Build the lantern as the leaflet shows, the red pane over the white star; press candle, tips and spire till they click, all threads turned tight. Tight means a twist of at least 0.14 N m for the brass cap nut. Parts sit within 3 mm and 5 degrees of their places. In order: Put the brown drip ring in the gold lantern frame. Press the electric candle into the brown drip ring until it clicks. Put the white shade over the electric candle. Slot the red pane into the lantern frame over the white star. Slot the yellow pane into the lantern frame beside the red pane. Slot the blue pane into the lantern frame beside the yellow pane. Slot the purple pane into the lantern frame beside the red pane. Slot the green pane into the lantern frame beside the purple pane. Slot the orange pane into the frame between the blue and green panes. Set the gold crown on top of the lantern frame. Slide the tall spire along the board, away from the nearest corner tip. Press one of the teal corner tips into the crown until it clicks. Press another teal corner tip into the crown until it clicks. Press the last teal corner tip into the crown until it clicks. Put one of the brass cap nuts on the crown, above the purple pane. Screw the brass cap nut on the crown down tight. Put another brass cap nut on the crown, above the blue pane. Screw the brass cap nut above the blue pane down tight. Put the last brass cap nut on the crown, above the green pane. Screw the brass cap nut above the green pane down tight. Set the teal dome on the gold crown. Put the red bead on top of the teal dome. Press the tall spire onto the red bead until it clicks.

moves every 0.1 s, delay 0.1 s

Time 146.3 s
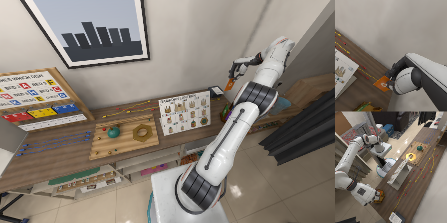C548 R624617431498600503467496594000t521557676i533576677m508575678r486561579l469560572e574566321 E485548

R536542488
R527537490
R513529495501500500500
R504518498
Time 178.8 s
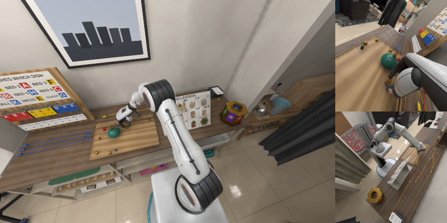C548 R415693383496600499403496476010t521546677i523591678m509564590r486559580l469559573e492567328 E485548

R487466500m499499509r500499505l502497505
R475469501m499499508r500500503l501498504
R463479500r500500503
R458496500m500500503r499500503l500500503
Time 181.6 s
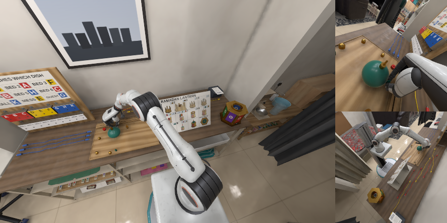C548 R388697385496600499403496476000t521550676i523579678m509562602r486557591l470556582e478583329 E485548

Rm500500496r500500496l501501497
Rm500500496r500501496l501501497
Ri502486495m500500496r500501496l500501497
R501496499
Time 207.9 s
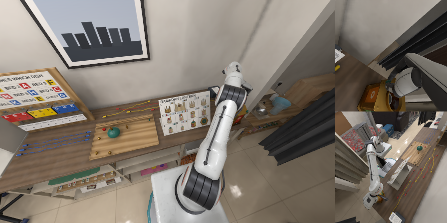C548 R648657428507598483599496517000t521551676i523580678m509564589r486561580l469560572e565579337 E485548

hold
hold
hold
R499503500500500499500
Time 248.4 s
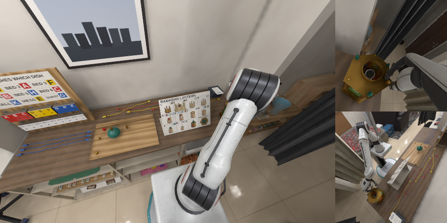C548 R640662391501600499600499491000t505558677i536577677m509563599r486559588l469557580e557550312 E485548

Rt513506499i496494497
Ri495494497
Rt514508497i495493496
Rt514510497i495492496
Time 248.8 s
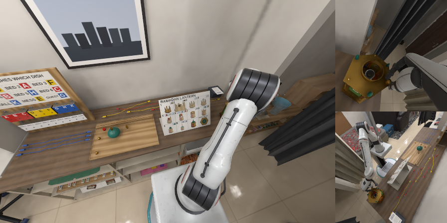C548 R640662391501600499600499491000t508555677i533580678m509563599r486559588l469557580e557550312 E485548

Rt514511496i495491496
Rt514512496i495490496
Ri496488496
hold
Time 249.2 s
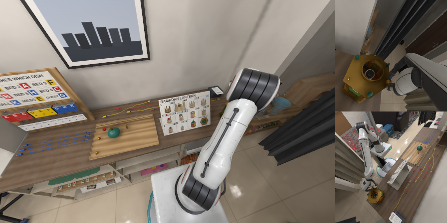C548 R640662391501600499600499491002t517550677i525584678m509563599r486559588l469557580e557550313 E485548

Rt502499499i499503500
Rt501496499i500506500
Rt499497500i502505500
Rt493500500i507501500
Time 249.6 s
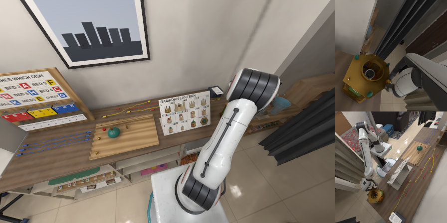C548 R640662391501600499600499491006t520548677i522587678m509563599r486559588l469557580e557550312 E485548

Rt486504500i512496500
Rt485509500i513492500
Rt491509500i509491500
Rt500510499i501491499
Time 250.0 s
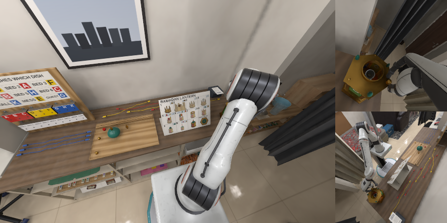C548 R640662391501600499600499491003t506550678i535585678m509563599r486559588l469557580e557550312 E485548

Rt508511499i495489497
Rt512512498i494488496
Rt513507500i496493498
Ri496494498
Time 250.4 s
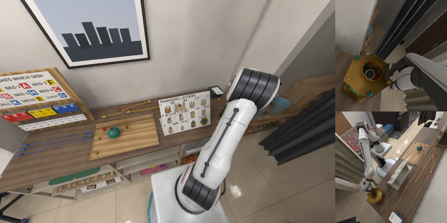C548 R640662391501600499600499491000t505558677i536577677m509563599r486559588l469557580e557550312 E485548

Rt512507499i496494497
Rt512508498i496493496
Rt513509497i496493496
Ri495492496
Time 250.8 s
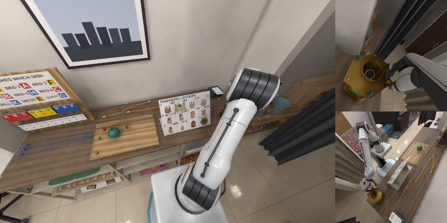C548 R640662391501600499600499491000t508555678i533580678m509563599r486559588l469557580e557550312 E485548

Rt512510497
Rt512511497i496491497
hold
Rt502499500i499502500
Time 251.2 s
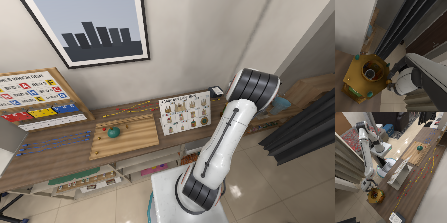C548 R640662391501600499600499491000t513552677i528583678m509563599r486559588l469557580e557550313 E485548

Rt500497500i501505500
Rt499497500i502505500
Rt496499499i504502500
Rt492503500i507497500
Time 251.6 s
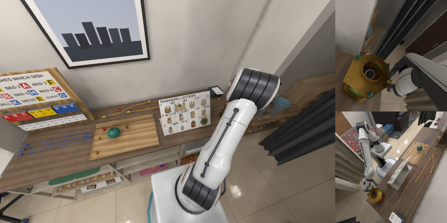C548 R640662391501600499600499491006t514548678i528588678m509563599r486559588l469557580e557550312 E485548

Rt491507500i509493500
Rt492508500i507493500
Rt499508499i502493499
Rt507510499i497491498
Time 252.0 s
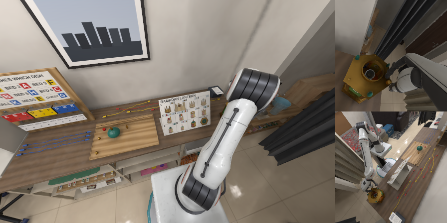C548 R640662391501600499600499491000t503553678i538582678m509563599r486559588l469557580e557550312 E485548

Rt512513499i494488497
Rt513507500i495493498
hold
hold
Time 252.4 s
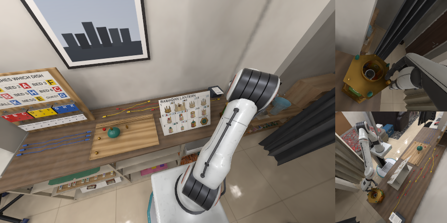C548 R640662391501600499600499491000t506557677i535577678m509564599r486559588l469557580e557550312 E485548

Ri497493497
hold
Rt511508499i497493497
hold
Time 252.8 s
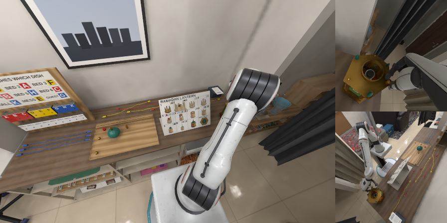C548 R640662391501600499600499491000t507556678i534579678m509563599r486559588l469557580e557550312 E485548

hold
hold
Rt508512497i497489496
Rt504508498i499494497
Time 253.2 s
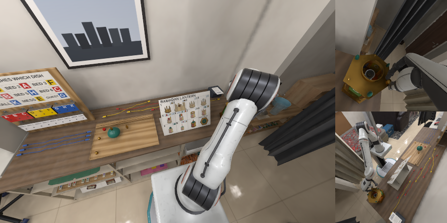C548 R640662391501600499600499491000t508555678i533580678m509563599r486559588l469557580e557550312 E485548

Rt499501499i503501499
Rt497498500i505503500
Rt499496500i501505501
Rt504494500i495507500
